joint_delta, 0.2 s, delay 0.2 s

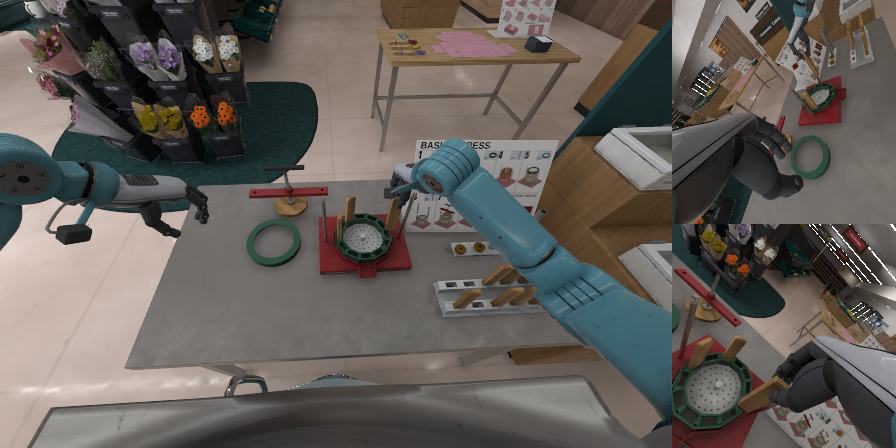R joints 39 30 -39 110 21 -88 42, 514 -178 250, 3 0 -100, 100 1 3, 7, tips 15 36 125, 24 57 126, 7 58 125. L joints 27 58 -16 121 74 -77 -7, 417 271 312, 0 0 -100, -70 71 0, 35, tips 15 -22 124, 24 -72 125, 7 -72 125. Torso joints 407. Base. Head -3 53. Camera 112 -4 695, 60 -3 -80, -5 -100 0

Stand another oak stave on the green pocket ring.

R591359454226450619467493t502515495i498491497m499493497 L499500501500501501500500t500500500m500499500
